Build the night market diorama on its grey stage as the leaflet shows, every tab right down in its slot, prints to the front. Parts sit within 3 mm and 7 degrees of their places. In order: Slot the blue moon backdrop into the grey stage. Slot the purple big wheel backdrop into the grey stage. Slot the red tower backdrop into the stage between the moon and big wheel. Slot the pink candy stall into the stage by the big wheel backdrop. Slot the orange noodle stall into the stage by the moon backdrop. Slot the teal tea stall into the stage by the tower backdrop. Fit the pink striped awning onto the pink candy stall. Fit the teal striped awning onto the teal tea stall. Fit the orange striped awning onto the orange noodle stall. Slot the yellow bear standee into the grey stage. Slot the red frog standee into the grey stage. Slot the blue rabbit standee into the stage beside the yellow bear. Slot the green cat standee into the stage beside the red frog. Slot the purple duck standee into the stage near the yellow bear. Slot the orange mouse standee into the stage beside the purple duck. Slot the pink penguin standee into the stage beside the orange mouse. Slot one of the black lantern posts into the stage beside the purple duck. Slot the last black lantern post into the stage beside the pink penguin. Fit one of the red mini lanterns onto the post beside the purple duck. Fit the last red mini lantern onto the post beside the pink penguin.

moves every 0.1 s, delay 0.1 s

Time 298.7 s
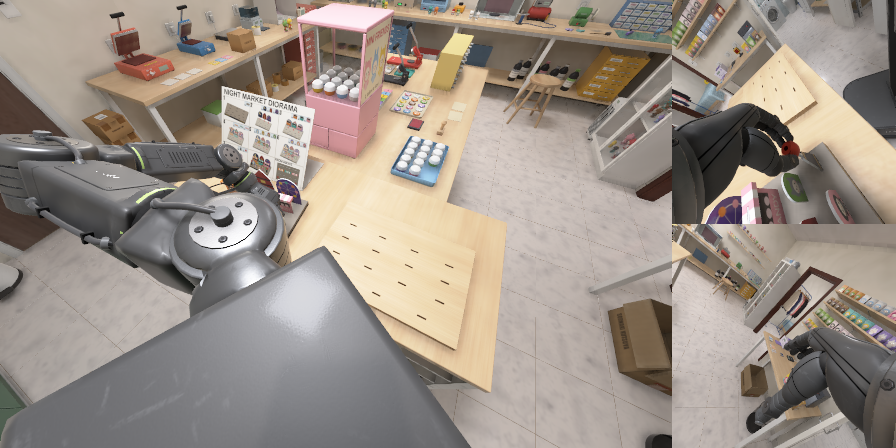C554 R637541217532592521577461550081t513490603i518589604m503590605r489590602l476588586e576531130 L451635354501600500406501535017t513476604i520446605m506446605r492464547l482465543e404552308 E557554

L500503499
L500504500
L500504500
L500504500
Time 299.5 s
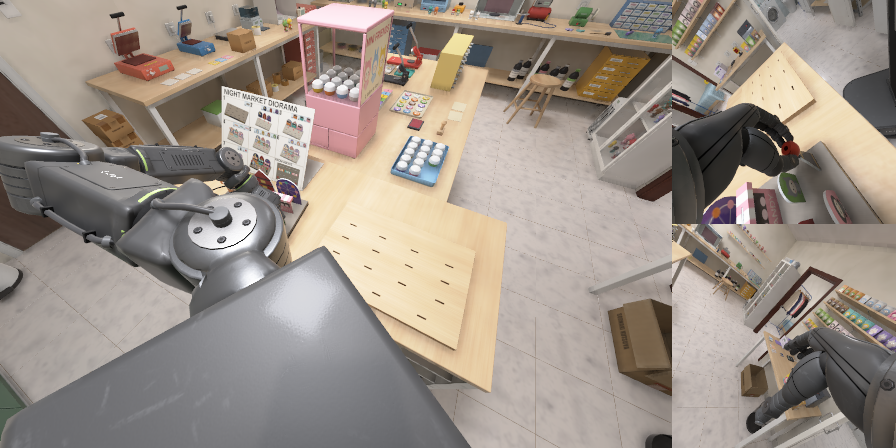C554 R637541217532592521577461550081t513490603i518589604m503590605r489590602l476588586e576531130 L451638354501600500406501535017t513476604i520446605m506446605r492464547l482465543e405553309 E557554

L500506500
L500505500
hold
L500502499
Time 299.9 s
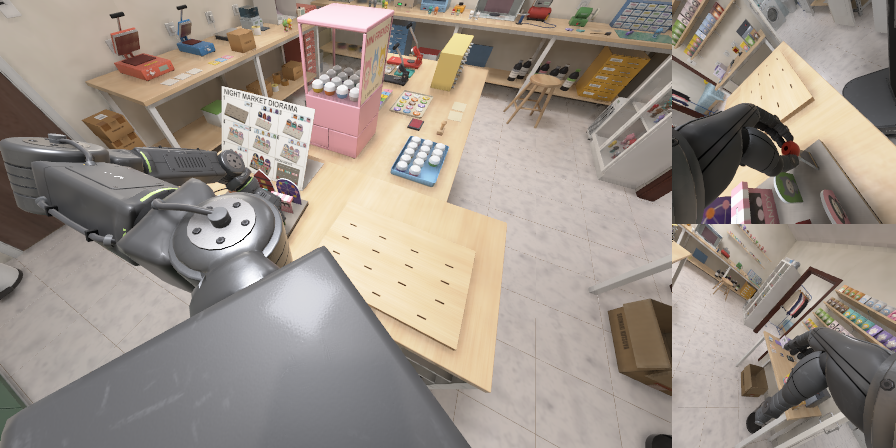C554 R637541217532592521577461550081t513490603i518589604m503590605r489590602l476588586e576531130 L451639354501600500406501535017t513476604i520447605m506446605r492464547l482465543e405554310 E557554

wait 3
Lt500492498i500503499m499504499
L500500500t500499500i500501500m500501500
L500499500t500501500i500499500m500499500
Lt500501500i500498500m501498500
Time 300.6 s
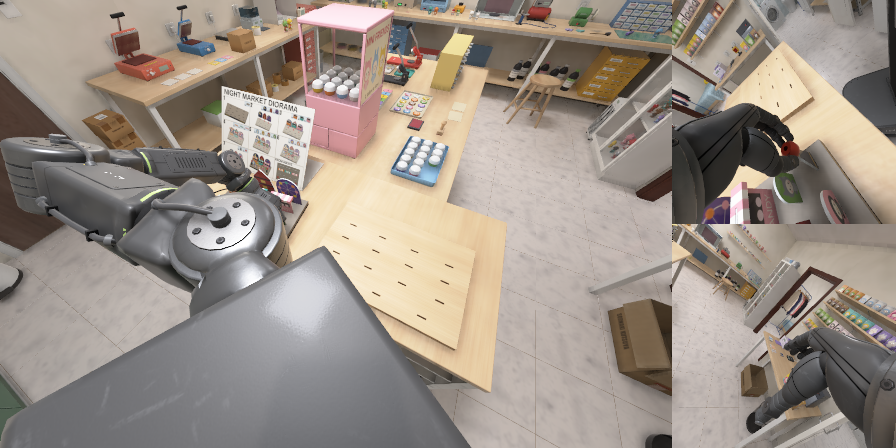C554 R637541217532592521577461550081t513490603i518589604m503590605r489590602l476588586e576531130 L451639354501600500406501535020t512478605i521446605m505445605r492464547l482465543e405554310 E557554

L499498500t500502500i500497500m500497500
L499496500t500502500i500497500m500497500
L499488499t500508500i500492500m500492500r500500502l500500502
L499481499t500512500i500487500m500488500r500501503l500501503
L497476500500498500500r500502506l500502505
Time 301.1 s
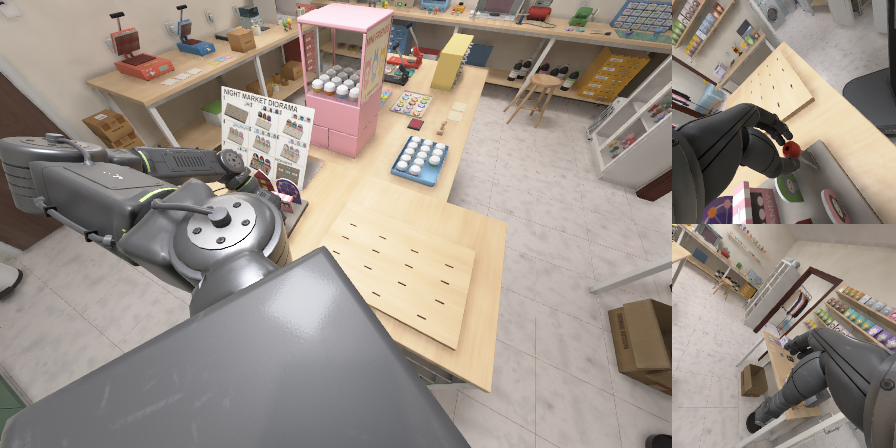C554 R637541217532592521577461550081t513490603i518589604m503590605r489590602l476588586e576531130 L451637354501600500406501535031t512482605i521439605m506439605r492464548l482465543e404553309 E557554

L492476501500495500500r500501503l500501503
L481477503501490500500i499498500l500500503
L467479505501484500500r500500502l500500502
L450480508501476500500
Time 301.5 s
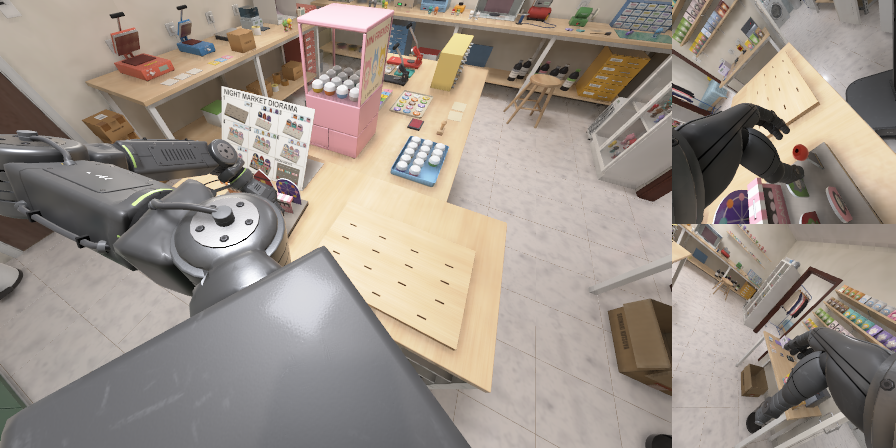C554 R637541217532592521577461550081t513490603i518589604m503590605r489590602l476588586e576531130 L447630355501600501404501529047t512491605i520431605m506431605r492466552l482467548e402549303 E557554

L436480510501470500500
L427480512501465501500r500500502l501500501
L423480513501464501500
L421481513501463502500
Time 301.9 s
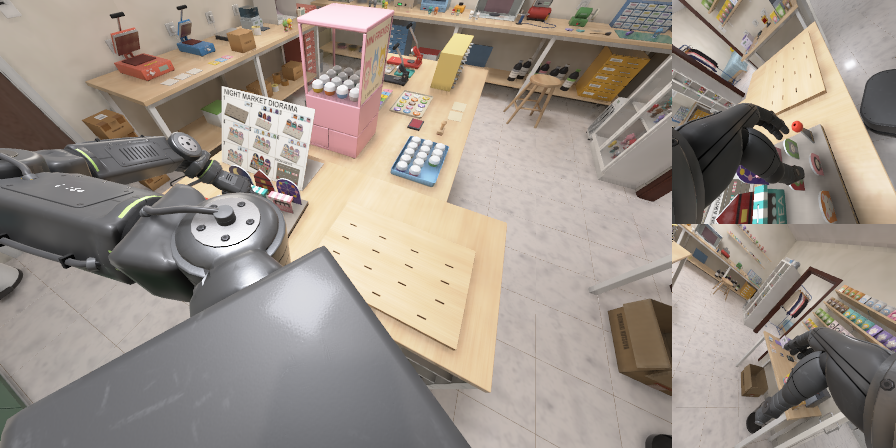C554 R637541217532592521577461550081t513490603i518589604m503590605r489590602l476588586e576531130 L427623358500600502400501496048t512491605i520430605m506431605r492466554l482467549e400548292 E557554

L421481513501463502500
L421481513501463502500e499494490
L421481513501463502500
L421480514501462502500
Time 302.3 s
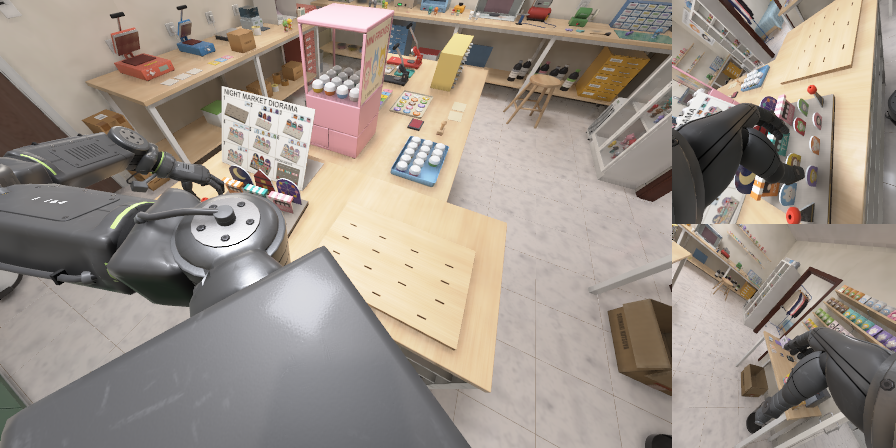C554 R637541217532592521577461550081t513490603i518589604m503590605r489590602l476588586e576531130 L402617363498600502410500456048t512491605i520430605m506431605r492466555l482467550e399547288 E557554

L423481514501463502500
L433483512500468502500
L445486510500474502500
L461490507500481502500
